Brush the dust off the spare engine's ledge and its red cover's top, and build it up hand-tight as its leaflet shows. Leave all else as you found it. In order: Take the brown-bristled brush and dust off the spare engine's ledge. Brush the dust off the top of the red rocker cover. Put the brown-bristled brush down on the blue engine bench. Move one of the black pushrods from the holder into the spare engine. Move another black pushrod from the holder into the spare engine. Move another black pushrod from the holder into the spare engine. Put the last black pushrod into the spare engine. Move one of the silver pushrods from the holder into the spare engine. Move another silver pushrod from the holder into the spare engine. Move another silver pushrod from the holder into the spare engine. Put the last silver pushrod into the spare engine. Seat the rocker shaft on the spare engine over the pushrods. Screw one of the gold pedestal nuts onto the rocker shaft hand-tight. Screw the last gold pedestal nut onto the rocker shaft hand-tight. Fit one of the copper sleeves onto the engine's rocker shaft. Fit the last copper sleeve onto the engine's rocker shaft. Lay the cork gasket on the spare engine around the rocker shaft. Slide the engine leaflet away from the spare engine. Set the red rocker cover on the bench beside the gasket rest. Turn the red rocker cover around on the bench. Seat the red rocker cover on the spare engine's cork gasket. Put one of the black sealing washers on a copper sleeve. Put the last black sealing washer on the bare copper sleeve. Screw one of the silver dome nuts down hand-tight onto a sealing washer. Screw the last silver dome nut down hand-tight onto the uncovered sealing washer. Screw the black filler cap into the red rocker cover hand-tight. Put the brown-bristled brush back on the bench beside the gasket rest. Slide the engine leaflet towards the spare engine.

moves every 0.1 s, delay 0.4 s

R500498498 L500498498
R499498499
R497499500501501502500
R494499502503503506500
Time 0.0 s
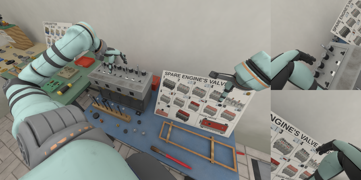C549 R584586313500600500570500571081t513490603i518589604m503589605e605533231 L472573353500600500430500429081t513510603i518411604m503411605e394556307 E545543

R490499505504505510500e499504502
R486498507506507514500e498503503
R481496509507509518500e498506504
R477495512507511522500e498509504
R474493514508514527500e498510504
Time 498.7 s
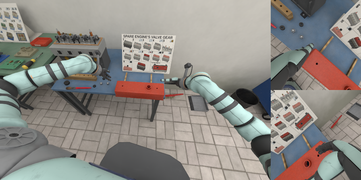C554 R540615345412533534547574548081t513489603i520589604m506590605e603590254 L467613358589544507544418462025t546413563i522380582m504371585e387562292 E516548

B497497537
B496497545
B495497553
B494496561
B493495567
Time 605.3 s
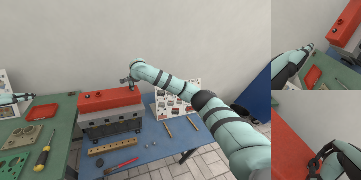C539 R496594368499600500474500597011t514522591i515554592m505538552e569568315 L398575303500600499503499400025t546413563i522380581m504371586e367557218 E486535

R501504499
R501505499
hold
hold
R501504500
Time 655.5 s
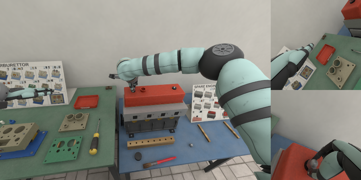C539 R499590361500600500538500593010t509524604i514556605m505537556e555525307 L408575312500600499491499400025t546413563i522380581m504371586e368537225 E493534

R501499499500477501500i501499499
R502499499500456500500
R503498499500448500500
R503498499500446500500t501499500i500501500m500500501
R502499499500445501500t501498500i499501501m500500503
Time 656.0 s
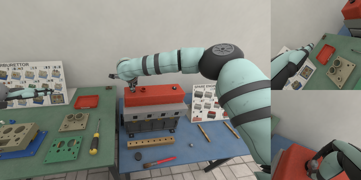C539 R499590362500600500536500593012t510523604i513557605m505537556e556525307 L408575312500600499491499400025t546413563i522380581m504371586e368537225 E493534

R501499500500445501500
R501498500500446501500
R501498500500446501500t502501501m500500504
R501499500500446501500t502503501i500496500
R501499499500450502500
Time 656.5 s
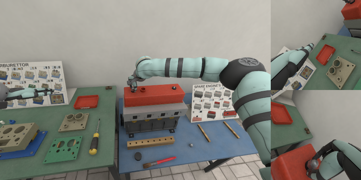C539 R499590361501600499445501583013t511522604i514557604m505537557e576535308 L408574312500600499491499400025t546413563i522380581m504371586e368537225 E493534

R500499498500468502500t501503500
R500499498500492500500t501509498i501491498m500500498
R501498498500522499500t501517495i502485495m500500497e516492498
R502498499500545500500t501520493i502483494
R502498498500553501500t502518494i502486495m500500497
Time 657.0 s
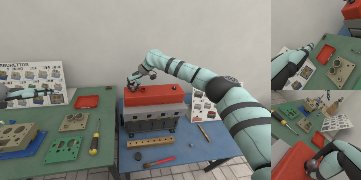C539 R499590362500600501400500497011t512523605i513556605m505537562e570550310 L408575312500600499491499400025t546413563i522380581m504371586e368537225 E493534

R501498498500554501500i502486495
R500498498500554501500t503514496i502486496m500500497
R500498498500554501500t503513496i502488496e484466498
R500498499500554501500t504511497i502489497m500500497
R500498499501554500500t504509498i502491498
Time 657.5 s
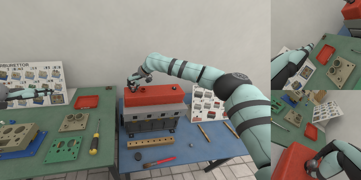C539 R499591362501600500409501542007t511525604i513553605m505537559e578544308 L408575312500600499491499400025t546413563i522380581m504371586e368537225 E493534

R500498499501555499500t504507498i501493498m500500498
R500498499501551499500t503506499i500494499m500501498e448486498
R500497499501531499500t503505499i500496499m500501499
R500497499501511499500t502504499m500500501
Rt502503500i500497499
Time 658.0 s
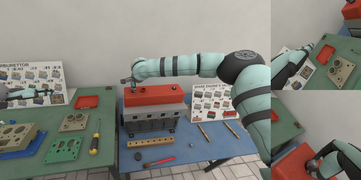C539 R499591362499600499490501599007t511525604i513553605m506537555e568528308 L408575312500600499491499400025t546413563i522380581m504371586e368537225 E493534

Rt501502500m500499503
Ri500498499m500500503
Rt500502499m500500503
Rt500501500i500499500m500500501
Rt501500500i500499500m500500498
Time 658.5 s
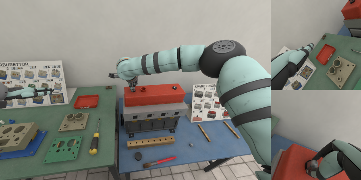C539 R499590361500600500538500593008t513525604i513554605m506537554e555523306 L408574311500600499491499400025t546413563i522380581m504371586e368537225 E493534

Rt500499500i500501500m500500498
Rt500498500i500501500
R501499499t500497500i500502500
Rt500497500i500503500
Rt500496500i500503500m500500502
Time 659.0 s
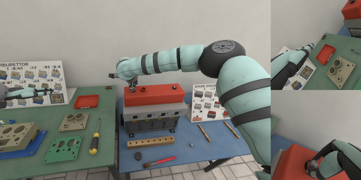C539 R499590361500600501538499593009t513524605i513555605m506537557e554523306 L408574311500600499491499400025t546413563i522380581m504371586e368537225 E493534

Rt500498500
Rm500500505
Rm500500505
R501498499500488501500m500500502
R501499499500466500500m500500502
R502499499500451500500
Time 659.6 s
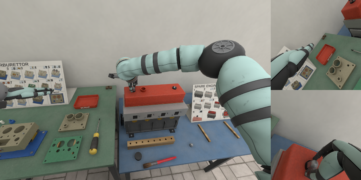C539 R499590361500600501538499593016t513520605i513559605m506537557e554523307 L408574311500600499491499400025t546413563i522380581m504371586e368537225 E493534

R503498499500446501500e545518500
R503498499500445501500
R502499499500446500500
R501498500500446500500
R501498500500446501500
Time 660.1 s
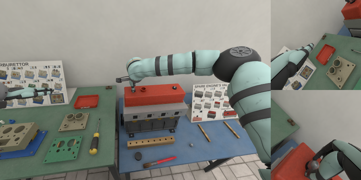C539 R499590361501600500484500599016t513519605i513559605m506536561e567527307 L408574311500600499491499400025t546413563i522380581m504371586e368537225 E493534

R501499500500446501500t500505500i500494500
R501499500499445501500t501506499i501494499
R500499498499457502500t500503500i500498500
R500499497500480502500t500503499i500496499
R501499498500508500500t500510497i501490497m500500499
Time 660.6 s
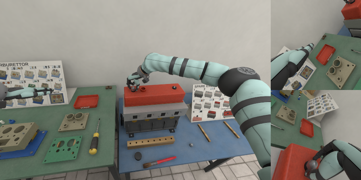C539 R499590362502600501407501536016t513520605i513559605m506536562e578541308 L408574311500600499491499400025t546413563i522380581m504371586e368537225 E493534

R501498499500535499500t502518494i503482494m500500497
R502498498500550500500t502520493i503482493e528475494
R501498498500553501500m500500497
R501498498500554501500m500500497
R500498498500554501500t503518494
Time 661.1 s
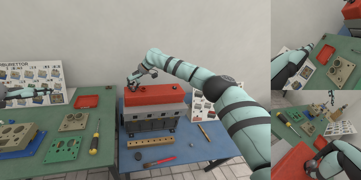C539 R499590361500600500400500503008t512524604i513552605m506536561e570549310 L408574311500600499491499400025t546413563i522380581m504371586e368536224 E493534

R500498498500554501500t504516495i503485495m500500497
R500498498500554500500t504514495i502486495
R500498499501555499500t505512496i502488496m500500497
R500498499501555499500t504511497i501489496e445483498
R499497498501542499500t504510497i502490497m500501498
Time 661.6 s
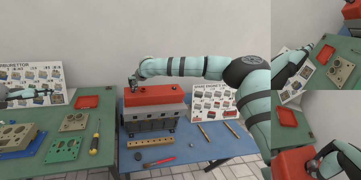C539 R499591362500600499451500587006t511526604i513552605m506536557e576532307 L408575312500600499491499400025t546413563i522380581m504371586e368537225 E493534

R499497499501520499500
R500497499t503511497i502488496
Rt504513496i502486495
Rt504514496i502485495
Rt502507498i501493498
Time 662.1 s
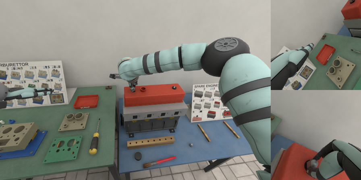C539 R499590361500600500536500593007t512526604i513553605m506537553e555521306 L408574311500600499491499400025t546413563i522380581m504371586e368537225 E493534

Rt499500500i500501500
R501498498500488500500t500499500
R501498498500465500500t500498500i500502500
R502498499500451500500t500497500
R503499499500447500500t500497500i501501500
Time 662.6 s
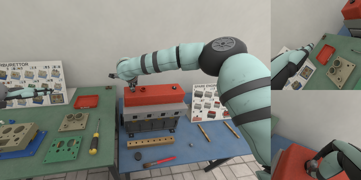C539 R499590361500600500538500592008t512525604i513553605m506537553e553521306 L408574311500600499491499400025t546413563i522380581m504371586e368537225 E493534

R502499499500446501500
R502498499500445501500
R502498500500446501500m500500501
R501499501500446501500t501499500i500501500m500499504
R501499500500446501500t501503501i499497500m499499509
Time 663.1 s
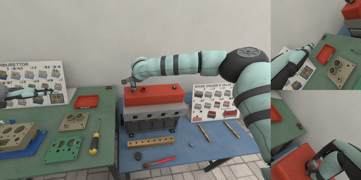C539 R499590361501600500464500593013t512522604i513557605m506537553e570527307 L408574311500600499491499400025t546413563i522380581m504371586e368537225 E493534

R501499500499446501500t501504500i500496499
R500499499499458501500t500500501i499499500
R500499497500480501500t500501500i500498500
R501499497500508500500t501508498i501492498m500500499
R502498498500534499500t502517495i503484495m500500497e525485495
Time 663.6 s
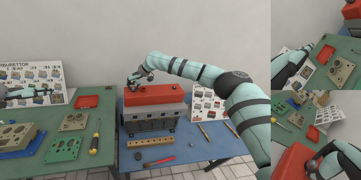C539 R499590362501600501401501516012t512522604i513557605m505536559e576545309 L408574311500600499491499400025t546413563i522380581m504371586e368537225 E493534

R502498499500549500500t503520493i503482493
R502498498500554501500t503518494m500500497
R501498498500555501500t503518494m500500497
R500498498500554501500i502482493
R500498498500554501500m500500497
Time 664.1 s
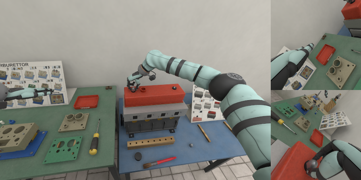C539 R499591362501600500402501522007t512525604i514553605m505536560e574547309 L408575311500600499491499400025t546413563i522380581m504371586e368537225 E493534

R500498498501554500500t504516494i503483494e463473499
R500497499501555500500t504515495i503485495m500500498
R501497499501555500500t503513496i502486496m500501498
R500497499501542499500
R500497499501520499500t502513496
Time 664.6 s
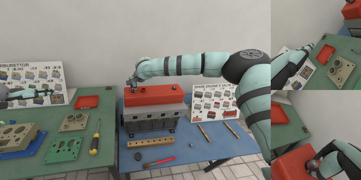C539 R499591361500600499469501595006t511526604i513553605m505536556e573528307 L408575312500600499491499400025t546413563i522380581m504371586e368537225 E493534

Rt503511497i502488496m500501499
Rt503509498i502490497
Rt503507498i502492497
Rt502507498i501493498
hold
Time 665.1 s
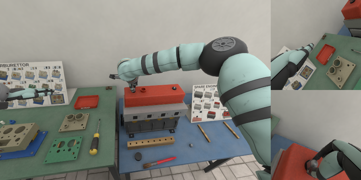C539 R499591362499600500538500593007t511526604i513553605m505537553e554521306 L408575312500600499491499400025t546413563i522380581m504371586e368537225 E493534

R500497498t502509497i501490497
Rt502512497i502487496
hold
Rt502513496i502485495
Ri502486495
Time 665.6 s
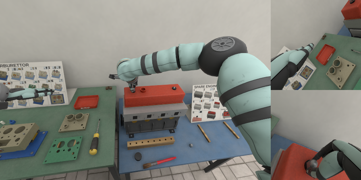C539 R499591362500600500538500593008t512525604i513554605m505538553e553521306 L408575312500600499491499400025t546413563i522380581m504371586e368537225 E493534

Rt502509497i501490497
Rt501503499i501497499
Rt500499500i500501500
Rt500499500i500501500
Rt500498500i500501500
Rt500497500i500502500
Ri500502500
hold
Rt501497500m500499503
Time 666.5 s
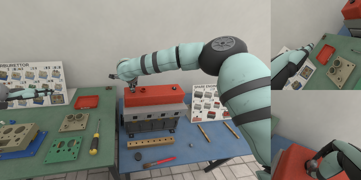C539 R499590361500600501538500593010t512524604i513556605m505538553e553521306 L408575312500600499491499400025t546413563i522380581m504371586e368537225 E493534

Rm500499506
R501499499500496500500m500498506
R501499499500477500500i500501500m500499506e520503502
R502499499500457500500m500500504
R502498499500448500500m500500502
R503498499500446500500m500500502
R502498499500445501500m500500501
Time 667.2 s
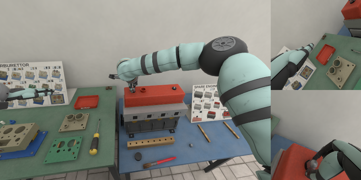C539 R499591362500600500535500593015t512520604i513558605m505537558e554521306 L408575312500600499491499400025t546413563i522380581m504371586e368537225 E493534

R501498500500445501500
R501498500500446501500
R501498500500446501500t500502500i499497500
R501498500500446501500t500504500i499495500
R501499499499449502500i500495500
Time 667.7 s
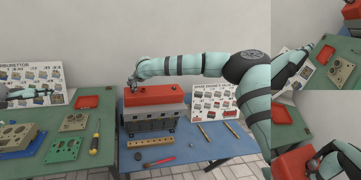C539 R499591361501600500445501583015t513520604i513559605m505536562e575530307 L408575312500600500491499400025t546413563i522380581m504371586e368537225 E493534

R501499498499469502500i500496500
R500499498500493501500t500503500i501495499
R501498498500522499500t501510497i502488496m500500498
R502498498500544499500t502518494i503482493m500500497e530478494
R502498498501552500500t503519494i503482493
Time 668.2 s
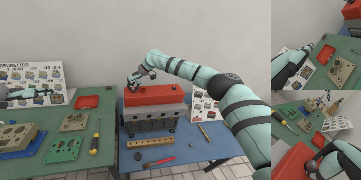C539 R499590361500600500400500497011t513523604i512556606m505536562e570548310 L408575312500600499491499400025t546413563i522380581m504371586e368537225 E493534

R502498498500554501500i503482493m500500497
R501498498500554501500m500500497
R501498498500554501500
R500498498501554501500t504515495i502483494m500500497
R500498498501555500500t504514495i501484494e457476498
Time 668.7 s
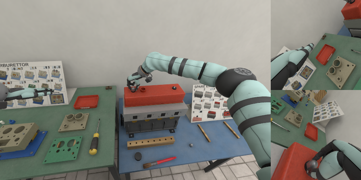C539 R499590361501600500409501542007t512525604i513553605m505536559e577540308 L408574311500600499491499400025t546413563i522380581m504371586e368537225 E493534

R501498498501555500500t504513496i501485495m500500497
R501497498501551499500t504511497i501486495
R500497498501531499500t502510497m500501498
R500497498501511499500t501509497i502487496
Rt502508498i502488497
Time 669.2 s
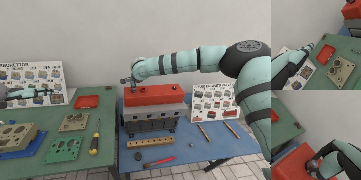C539 R499590361499600499490501599006t512526604i514553605m505536555e565522306 L408575311500600499491499400025t546413563i522380581m504371586e368537225 E493534

Rm500501500
Rt501506498i501491497
Rt500502499i500497499
R500498499t499500500i500500499m500499500
Rt500499500i500501500m500499500
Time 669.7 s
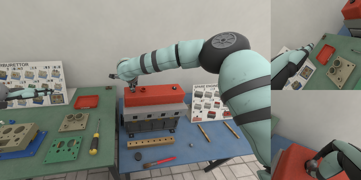C539 R499590361500600501538500593008t513526604i513554605m505537553e552518304 L408575311500600499491499400025t546413563i522380581m504371586e368537225 E493534

Rt500498500i500502500
Rt500497500i500502500
Ri500502500
hold
R501498499500496500500t500498500m500500504
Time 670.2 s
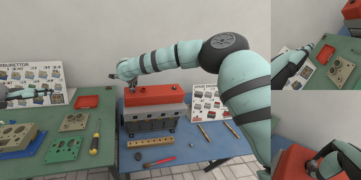C539 R499590361500600501538499593010t513524604i513556605m505537553e551519305 L408575312500600499491499400025t546413563i522380581m504371586e368537225 E493534

R501499499500477500500i500501500m500500505e521502502
R502499499500457500500t500498501m500501506
R503498498499448500500m500500505
R503499499499446501500m500500504
R502499500500446501500m500499503
R501498500501448501500m500500502
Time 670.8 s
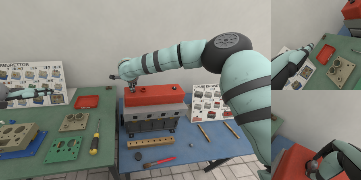C539 R499590361500600500523499597014t513521604i512558605m505537556e556519305 L408575312500600499491499400025t546413563i522380581m504371586e368537225 E493534

R500498500500447501500
R501499500500446501500t500503500i500498500
R502499499500446501500t500505500i500495500
R501499499499448501500t500505500i500495500
R500499498499466502500t500505499i500495499
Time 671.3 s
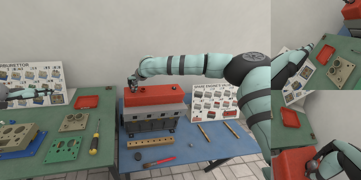C539 R498590361501600500430501571016t513519605i513559605m506536562e576532307 L408575312500600499491499400025t546413563i522380581m504371586e368537225 E493534

R500499498500490501500t501512497i502489497m500500498
R501498498500519499500t502519494i503484494m500500497e514491498
R501498498500543499500t501518494i502486495
R501498498500552501500t502518494m500500497
R501498498501554501500t503516495
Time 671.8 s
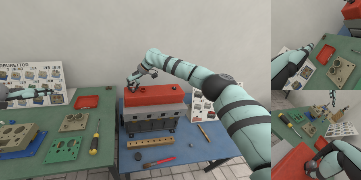C539 R499590361500600500401500489010t513523605i513555605m506537562e568548310 L408575312500600499491499400025t546413563i522380581m504371586e368537225 E493534

R500498498500553501500t503515495i502488496m500500497e492453493
R500498498500552501500t503513496i502488496
R500498498501552500500i502489497m500500497
R500498499501554500500t504511497
R500498499501555500500m500500498
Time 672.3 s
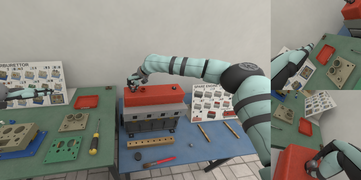C539 R498590361501600500419501558007t512526604i513553605m506537558e577535307 L408574312500600499491499400025t546413563i522380581m504371586e367537225 E493534

R501498499501553499500t506511497i501489497m500500498e445487494
R501498499501536499500m500501498
R501497498501514499500t507510498i500490497
Rt508509498
R502498498500501500500t509509498i500491497
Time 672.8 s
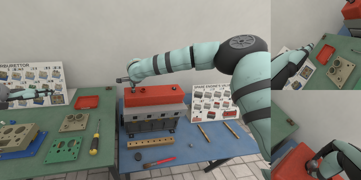C539 R499591362499600500507500600007t510526604i514554605m506537555e560519305 L408575312500600499491499400025t546413563i522380581m504371586e368537225 E493534

Rt508507498i500493498
R501498498t503503499i500497499
Rt499500500i500501500
Rt499499500
Rt499498500i500501500
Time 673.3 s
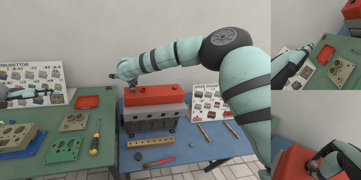C539 R499590361499600501537500593008t509525604i513554605m506538553e550516303 L408575311500600499491499400025t546413563i522380581m504371586e368537225 E493534

Rt500498500i500502500
Rt500497500i500503500
hold
Rt500497500m500500501
Rt503498500i500499500m500499504
R501499499500499500500i499499500m500498506
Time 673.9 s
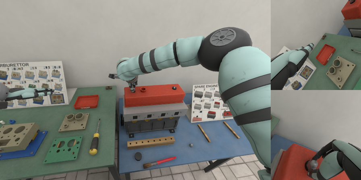C539 R499590361500600501538500593012t508523604i513558605m506538553e550516303 L408575312500600499491499400025t546413563i522380581m504371586e368537225 E493534

R502499499500482500500t503499500m500499506
R502498499500459500500t502499500m500500505
R503498499500448500500m500500502
R503499499500446500500t501500500m500500502
R502499499500446501500m500500502
R501498500500448501500
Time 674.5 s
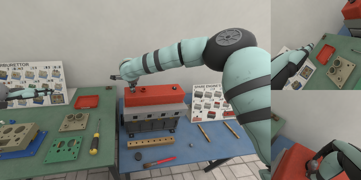C539 R499590361500600500518500598015t511520604i513559605m506536559e554517304 L408575312500600499491499400025t546413563i522380581m504371586e369537225 E493534

R501498501500448501500
R501498500500446501500i500499500
R502499500500446501500t500504500i500495500
R502499500500446501500
R501499498500462502500
